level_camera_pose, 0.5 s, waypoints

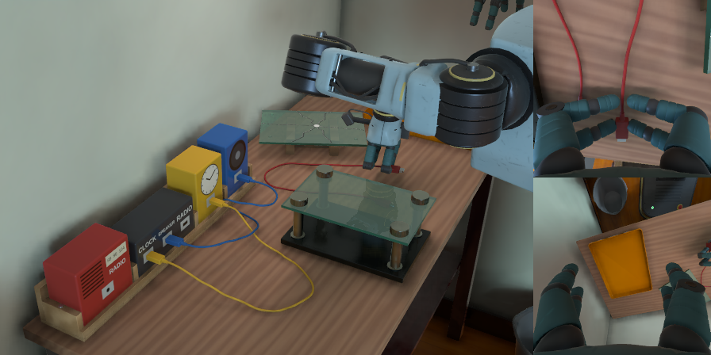R 511 521 1535, 0 100 0, -70 0 -71, 112, tips 19 -66 131, 19 66 131, -19 66 131, -19 -66 131. L 245 786 1301, -2 100 0, 33 0 94, 7, tips 19 13 106, 19 -11 106, -19 -14 108, -19 14 108. Base. Camera 1599, 0 52 85, 100 -1 0
R628630634500600500430500429112t500500500i500500500m500500500r500500500 L561696575498600500533500594007t500500500i500500500m500500500r500500500 B500500500

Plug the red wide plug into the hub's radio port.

L551689580498600499477500597007m500506497r500494497
